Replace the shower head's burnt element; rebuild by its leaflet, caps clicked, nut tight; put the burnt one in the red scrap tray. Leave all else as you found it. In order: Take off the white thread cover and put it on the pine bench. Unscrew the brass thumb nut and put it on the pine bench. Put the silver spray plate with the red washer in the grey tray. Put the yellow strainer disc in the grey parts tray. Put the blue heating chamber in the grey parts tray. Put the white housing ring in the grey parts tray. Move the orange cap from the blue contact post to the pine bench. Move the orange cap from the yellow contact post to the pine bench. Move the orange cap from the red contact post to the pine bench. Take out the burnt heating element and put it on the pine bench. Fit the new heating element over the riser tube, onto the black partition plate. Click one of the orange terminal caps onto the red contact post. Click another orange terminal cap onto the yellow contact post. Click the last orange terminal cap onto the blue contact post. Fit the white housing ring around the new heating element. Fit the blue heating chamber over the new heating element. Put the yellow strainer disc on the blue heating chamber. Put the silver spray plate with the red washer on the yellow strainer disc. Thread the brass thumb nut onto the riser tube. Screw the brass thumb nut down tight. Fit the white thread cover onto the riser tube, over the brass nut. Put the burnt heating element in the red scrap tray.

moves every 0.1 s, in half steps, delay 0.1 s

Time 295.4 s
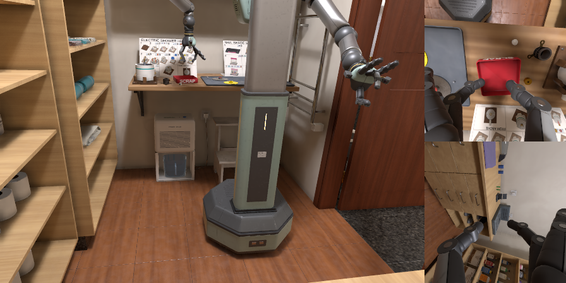C522 R628541471488530405510406469043t500469645i523602629m500530647r477602629e660502610 L467549745499600500401500485038t500529645i523398629m500473647r477399631e430445689

L615520518
L617522518e560516576
L615524518
L613524517
L613526517498500500500
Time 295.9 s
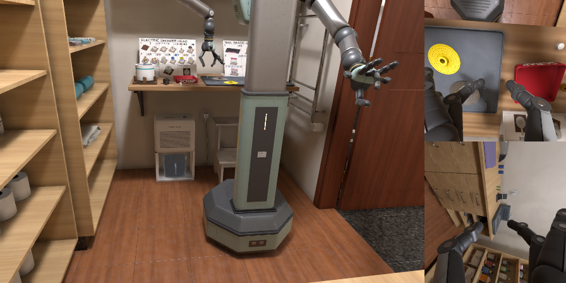C522 R629541471488530405510406469043t500469645i523602629m500530647r477602629e660503610 L499555750500600501401500485038t500529645i523398629m500473647r477399631e445450709

L615528518
L615530518e588526553
L611534515e591528545
L597536514e585530534
L566538508
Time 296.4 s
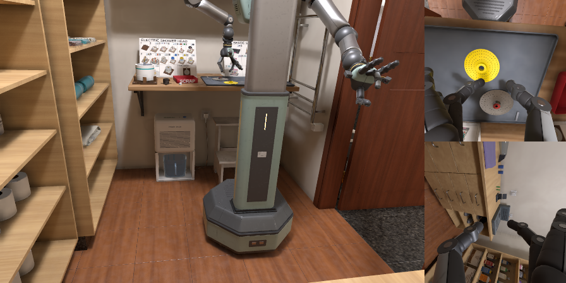C522 R629541471488530405510406469043t500469645i523602629m500530647r477602629e660502610 L530564754500600499401500485038t500529645i523398629m500473647r477399631e470458725

L532534504
L510522501
hold
hold
hold
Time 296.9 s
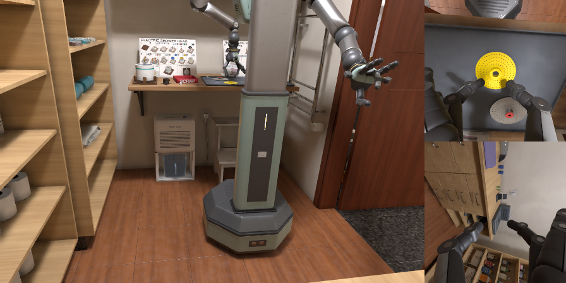C522 R629541471488530405510406469043t500469645i523602629m500530647r477602629e660503610 L537570755499600500401499485038t500529645i523398629m500473647r477399631e480464728

hold
hold
hold
L496498498
hold
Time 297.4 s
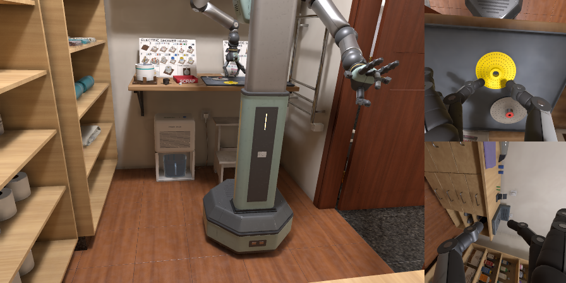C522 R629541471488530405510406469043t500469645i523602629m500530647r477602629e660503610 L537570755500600500401500485038t500529645i523398629m500473647r477399631e480464727

hold
L500500500
hold
L500508498
L498520498
L496530498
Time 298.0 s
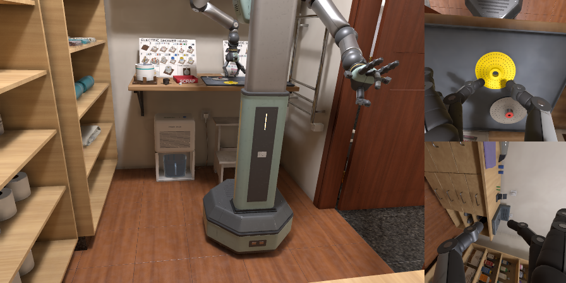C522 R629541471488530405510406469043t500469645i523602629m500530647r477602629e660503610 L537571755500600500401500485038t500529645i523398629m500473647r477399631e479464727

L496532498
L498530498502500498500t500496500m500504500r500498498
L500528498t500494500m500505500
L498522498m500505500
Lt500494500m500505500
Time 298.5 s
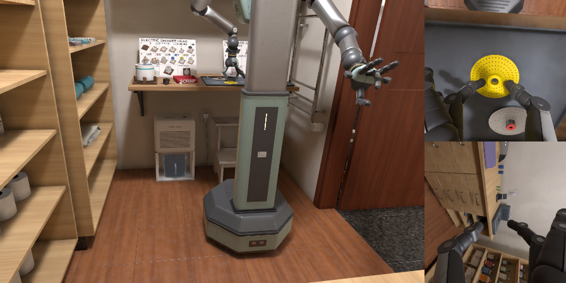C522 R629541471488530405510406469043t500469645i523602629m500530647r477602629e660503610 L537579755500600500401500485033t500527645i523398629m500476647r477400631e481469726

Lt500494500m500505500
Lm500501500
L498504500t500494500
Lt500498499m500504499
Lt500494498i500502502m500511497r500499499
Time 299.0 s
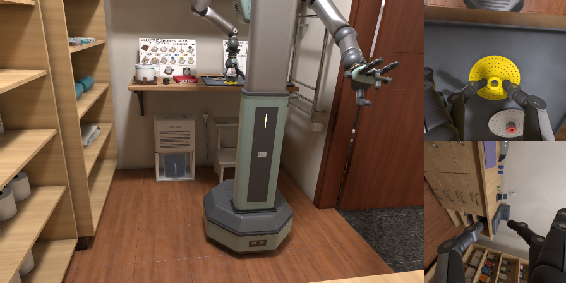C522 R629541471488530405510406469043t500469645i523602629m500530647r477602629e660503610 L536580755500600501401500485026t500521645i523398629m500477647r477400632e481470726

Lt500491497i500504504m500518494r500502502
Lt500490496i500506505m500519493r500506504
Lt500490496i500506505r500507505
Li500506505r500507505
L494490499i500506505r500507504
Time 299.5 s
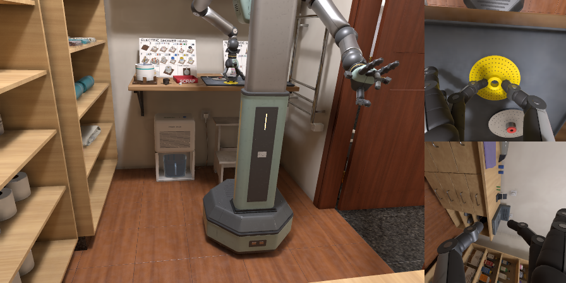C522 R629541471488530405510406469043t500469645i523602629m500530647r477602629e660503610 L537580755500600501401500485023t500520644i523403634m500480646r477407637e481470726

L488470499t500490497i500507505r500507504
L463452494500500500500i500507505r500507504
L425448487t500491497m500515495r500507504e431456484
L399454484t500492498i500505503m500513496r500507504e413454470
L389458481t500493498i500503502m500511497r500506503e406460457
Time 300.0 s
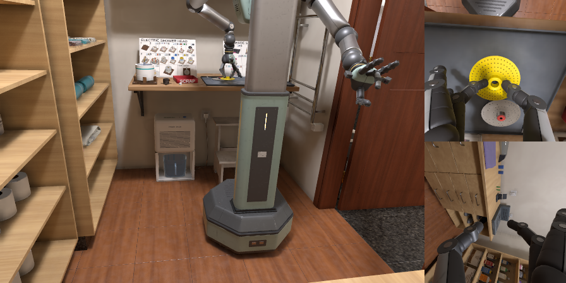C522 R629541471488530405510406469043t500469645i523602629m500530647r477602629e660503610 L528572754500600501401500485022t500520645i523411640m500480646r477415642e471463724

L386460480t500495499i500501500m500507498r500503501e409462449
L383460482r500499499
L385462482i500498499m500508498r500497498
L385464482i500501500r500496498
L387466483
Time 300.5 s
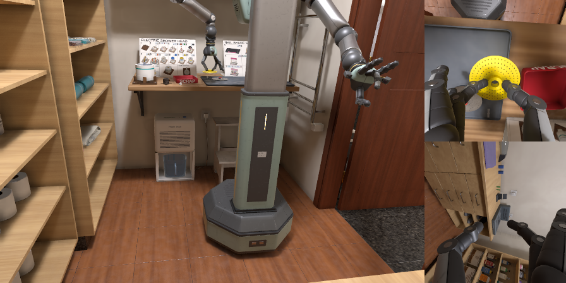C522 R629541471488530405510406469043t500469645i523602629m500530647r477602629e660503610 L496561749500600501401500485023t500521645i523413641m500480647r477419644e446453709

L385466482i500499499r500498499e442468429
L384466480i500501500e448472427
L383466482t500494498m500509497e454478426
L383468482i500503501e462480431
L385468482t500493498i500503502m500511497r500502501e469482436
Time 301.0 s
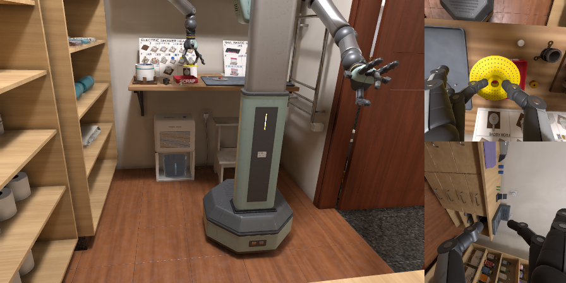C522 R628541471488530405510406469043t500469645i523602629m500530647r477602629e660503610 L464551744500600500401501485024t500521645i523415642m500480647r477416642e430446689

L385468484t500492497i500504502m500512496r500503502
L385470482t500493498i500505502m500510497r500504502
L387470483t500494498i500504502m500508497
L383470484i500500501r500501500
L383472484t500493498i500499500m500510497
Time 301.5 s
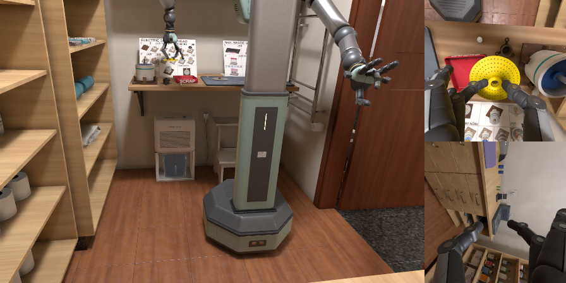C522 R628541471488530405510406469043t500469645i523602629m500530647r477602629e660503610 L432543739501600500401501485023t500521645i523421644m500480647r477420644e423443673

L383476482t500494498m500509497r500499500e496492483
L387478483t500493498i500499499m500510497e497490494
L389482485t500494498i500499499m500509497e501494508
L413498488t500493498i500500499m500510497
L451518492t500494498m500509497
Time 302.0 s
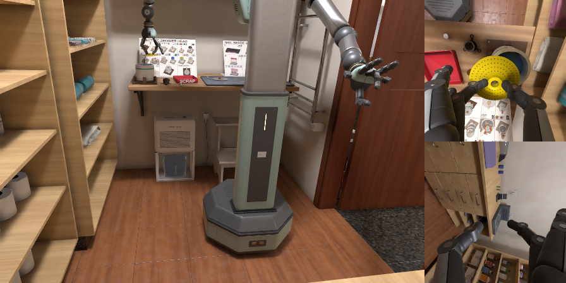C522 R628541471488530405510406469043t500469645i523602629m500530647r477602629e660503610 L397537734501600500401501485023t500521645i523419644m500480647r477419644e422441671

L482522498t500495498i500499500m500508498
Lr500499499
L502500500502500502500i500497499r500498499
Lr500497498
hold
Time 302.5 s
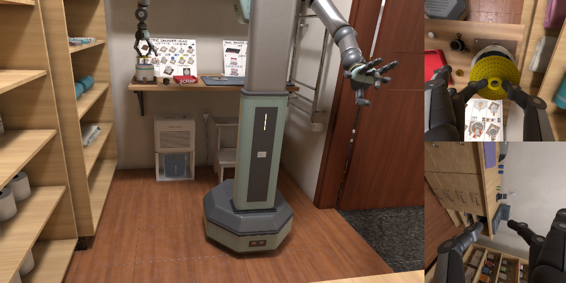C522 R628541471488530405510406469043t500469645i523602629m500530647r477602629e660503610 L392540734500600500401500485023t500521645i523418643m500480647r477419643e423443672

L504502500
L506510501
L506516501
L504522500
L502526500
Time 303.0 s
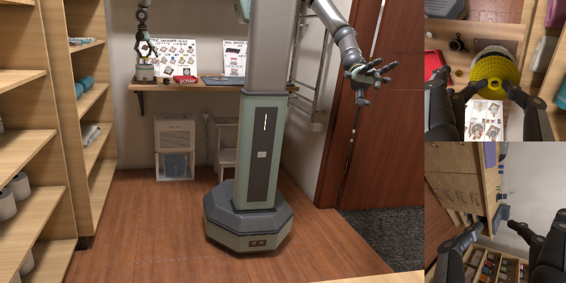C522 R628541471488530405510406469043t500469645i523602629m500530647r477602629e660503610 L393543734500600501401500485023t500521645i523417642m500480647r477416642e422443672

L502526500
L502526500
L502526500
L502528500t500497499m500504499
L502526500t500500501m500501500
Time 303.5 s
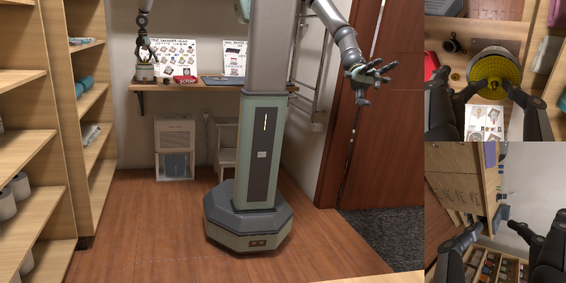C522 R628541471488530405510406469043t500469645i523602629m500530647r477602629e660503610 L393551734500600500401500485023t500521645i523417642m500480647r477416642e423447674

L502520500t500501500m500499500
hold
Lt500501500m500499500
Lt500502500m500499500
Lt500506500i500499499m500495500r500499499
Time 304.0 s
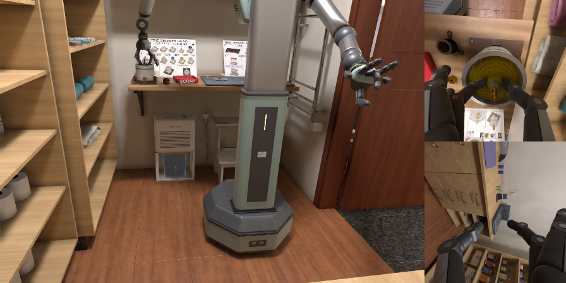C522 R628541471488530405510406469043t500469645i523602629m500530647r477602629e660503610 L393555734500600501401500485027t500522645i523417642m500478647r477416642e424449675

Lt500508499i500490494m500493499r500490494
Lt500508500i500487492m500495500r500486491
Lt500505500i500487492m500498500r500486491
Lt500501500i500490492r500490493
Lt500499500i500493494m500501500r500494495
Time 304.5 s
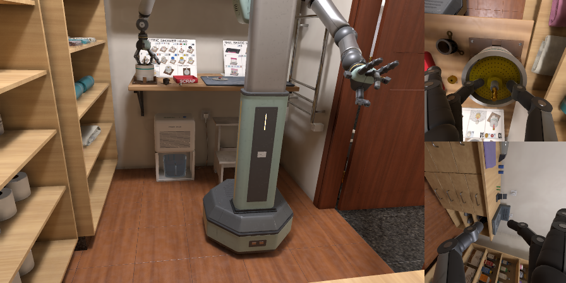C522 R628541471488530405510406469043t500469645i523602629m500530647r477602629e660503610 L393555734500600501401500485040t500530645i523403634m500472647r477403633e424449675

Lr500496497
L504498500
hold
hold
hold
L502474500
